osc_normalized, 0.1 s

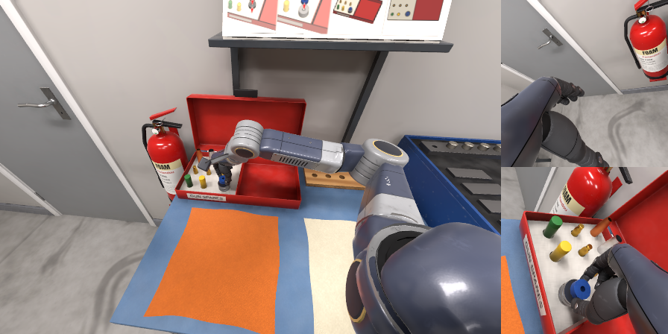R 537 -127 916, 0 0 -100, 97 25 0, 13, tips 15 28 125, 16 67 126, 7 45 69, -10 41 62, -22 40 56. L 494 320 1177, 0 0 -100, -100 0 0, 96, tips 15 12 123, 21 -106 124, 4 -106 125, -13 -107 122, -28 -104 102. Base. Head -24 42. Camera 110 -34 1357, 68 -30 -67, -41 -91 0

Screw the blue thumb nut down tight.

[0.000, 0.000, 0.000, 0.000, 0.000, 0.000, 0.60, -0.005, -0.011, -0.003, 0.000, 0.011, -0.003, 0.000, 0.000, 0.000, 0.000, 0.000, 0.000, 0.000, 0.000, 0.000, 0.000, 0.000, 0.000, 0.000, 0.000, 0.000, -1.00, 0.000, 0.000, 0.000, 0.000, 0.000, 0.000, 0.000, 0.000, 0.000, 0.000, 0.000, 0.000, 0.000, 0.000, 0.000, 0.000, 0.000, 0.000, 0.000, 0.000]
